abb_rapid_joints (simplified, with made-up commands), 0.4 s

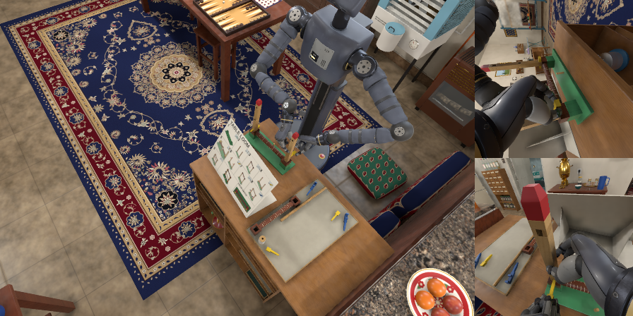R joints 47 4 -79 94 10 -58 104, 476 219 178, 0 67 -74, 100 1 1, 2, tips 16 35 123, 16 59 124, 7 45 63, -10 42 56, -22 42 51. L joints 43 73 -97 120 -51 -18 45, 413 220 90, 76 2 -65, -4 100 -1, 6, tips 15 -32 125, 16 -63 125, 7 -44 66, -10 -42 59, -22 -41 53. Torso joints 776. Base. Camera 1243 646 1499, -34 -36 -87, -77 63 4
T_ROB_R: MoveAbsJ [47.3,3.9,-78.5,93.6,9.7,-57.8,104.4], v10, fine, tool0;
T_ROB_R: g_MoveTo 2.4;
T_ROB_R: Set_thumb [15.9,34.7,123.0];
T_ROB_R: Set_index [16.3,59.1,124.2];
T_ROB_R: Set_middle [6.6,45.1,62.5];
T_ROB_R: Set_ring [-10.1,42.0,56.2];
T_ROB_R: Set_little [-22.0,41.8,50.6];
T_ROB_L: MoveAbsJ [42.7,72.9,-97.4,120.4,-51.2,-17.5,44.9], v10, fine, tool0;
T_ROB_L: g_MoveTo 6.4;
T_ROB_L: Set_thumb [15.1,-32.1,124.7];
T_ROB_L: Set_index [15.5,-62.8,125.4];
T_ROB_L: Set_middle [6.6,-44.2,66.2];
T_ROB_L: Set_ring [-9.7,-41.7,58.9];
T_ROB_L: Set_little [-21.6,-40.7,53.2];
Set_torso [775.9];
Set_base [0.0,0.0,0.0];

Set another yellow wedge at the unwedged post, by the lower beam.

T_ROB_R: MoveAbsJ [46.8,3.8,-78.8,92.2,9.9,-56.7,104.2], v20, fine, tool0;
T_ROB_R: g_MoveTo 0.0;
T_ROB_R: Set_thumb [20.3,70.5,104.0];
T_ROB_R: Set_index [23.4,23.9,104.0];
T_ROB_R: Set_middle [6.6,45.2,62.5];
T_ROB_R: Set_ring [-10.6,41.4,56.9];
T_ROB_R: Set_little [-21.4,41.0,50.9];
T_ROB_L: MoveAbsJ [38.5,75.4,-96.3,122.8,-57.0,-18.9,48.2], v80, fine, tool0;
T_ROB_L: g_MoveTo 11.6;
T_ROB_L: Set_thumb [15.1,-27.9,124.7];
T_ROB_L: Set_index [15.6,-66.2,125.3];
T_ROB_L: Set_middle [6.6,-43.7,67.6];
T_ROB_L: Set_ring [-9.7,-41.3,60.4];
T_ROB_L: Set_little [-21.2,-40.7,53.9];
